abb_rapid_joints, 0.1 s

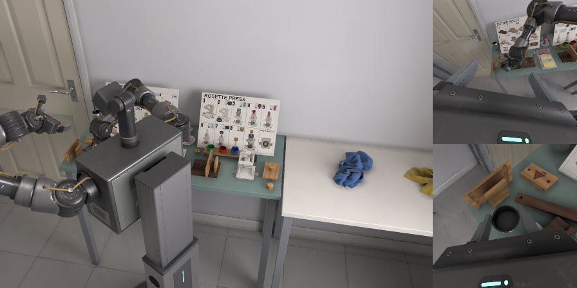R joints 90 20 -119 106 -54 -55 -9, 619 -159 66, 74 -2 -67, -3 -100 0, 57. L joints 118 43 -59 143 -65 2 -53, 397 73 488, 47 -73 -50, -88 -31 -37, 110. Torso joints 788. Base. Camera -878 686 1368, 49 -62 -61, -78 -63 1
T_ROB_R: MoveAbsJ [89.6,20.5,-119.3,105.5,-54.4,-55.4,-9.4], vmax, fine, tool0;
T_ROB_R: g_MoveTo 56.9;
T_ROB_L: MoveAbsJ [117.9,43.1,-59.2,143.0,-64.6,2.2,-52.9], vmax, fine, tool0;
T_ROB_L: g_MoveTo 110.0;
Set_torso [788.4];
Set_base [0.0,0.0,0.0];

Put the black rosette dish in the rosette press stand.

T_ROB_R: MoveAbsJ [95.2,20.0,-116.5,109.0,-63.7,-51.0,-1.8], vmax, fine, tool0;
T_ROB_R: g_MoveTo 46.9;
T_ROB_L: MoveAbsJ [117.9,43.1,-59.2,143.1,-64.6,2.1,-52.9], vmax, fine, tool0;
Set_base [-0.2,0.0,0.0];
